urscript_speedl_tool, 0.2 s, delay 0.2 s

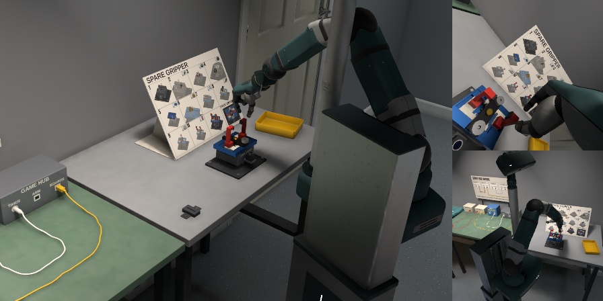R 109 837 1773, 9 98 18, -77 -4 63, 13, tips 15 27 125, 15 67 125, 6 43 74. Base. Camera 1017, 3 49 87, 100 -6 0

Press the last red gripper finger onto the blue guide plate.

speedl(in_tool([-0.005, -0.004, -0.034, 0.00, 0.00, 0.00]), a=5)
rq_move(221)
set_thumb([0.000, 0.000, 0.000])
set_index([0.000, 0.000, 0.000])
set_middle([0.000, 0.000, 0.000])
set_base([0.000, 0.000, 0.00])
